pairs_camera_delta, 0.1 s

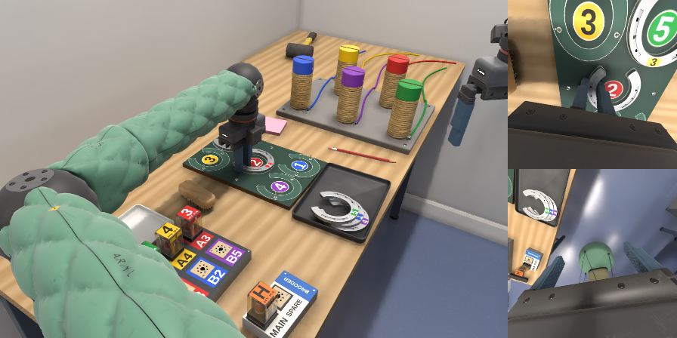R 375 -55 642, -1 81 59, 99 -7 12, 110. L -27 -11 979, -1 81 59, 65 -44 62, 17. Camera 592, 1 -81 -59

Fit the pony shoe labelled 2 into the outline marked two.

R: position x=+0 y=+0 z=+0 | L: position x=+0 y=+0 z=+0 grip=+16
